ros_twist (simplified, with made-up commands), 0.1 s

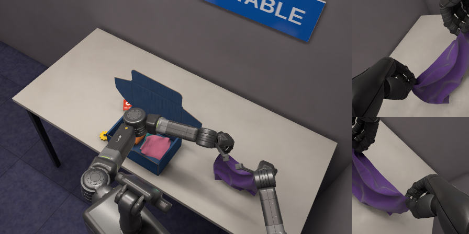R 580 -121 979, 2 0 -100, 94 33 2, 0, tips 17 49 120, 23 59 125, 4 56 124, -13 53 122, -27 55 110. L 561 61 980, 3 -1 -100, -99 15 -3, 0, tips 16 -54 119, 23 -57 125, 3 -55 124, -13 -52 122, -27 -54 109. Base. Camera -168 -320 2297, 43 40 -81, 72 -69 4

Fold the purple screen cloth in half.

right_twist: {linear: {x: -0.050, y: -0.024, z: 0.073}, angular: {x: 0.00, y: -0.01, z: 0.13}}
right_gripper: {position: 0.000}
right_thumb: {thumb_x: 0.000, thumb_y: 0.000, thumb_z: 0.000}
right_index: {index_x: 0.000, index_y: 0.000, index_z: 0.000}
right_middle: {middle_x: 0.000, middle_y: 0.000, middle_z: 0.000}
right_ring: {ring_x: 0.000, ring_y: 0.000, ring_z: 0.000}
right_little: {little_x: 0.000, little_y: 0.000, little_z: 0.000}
left_twist: {linear: {x: -0.074, y: -0.022, z: 0.084}, angular: {x: 0.00, y: -0.01, z: 0.14}}
left_gripper: {position: 0.000}
left_thumb: {thumb_x: 0.000, thumb_y: 0.000, thumb_z: 0.000}
left_index: {index_x: 0.000, index_y: 0.000, index_z: 0.000}
left_middle: {middle_x: 0.000, middle_y: 0.000, middle_z: 0.000}
left_ring: {ring_x: 0.000, ring_y: 0.000, ring_z: 0.000}
left_little: {little_x: 0.000, little_y: 0.000, little_z: 0.000}
cmd_vel: {linear: {x: 0.000, y: 0.000}, angular: {z: 0.00}}
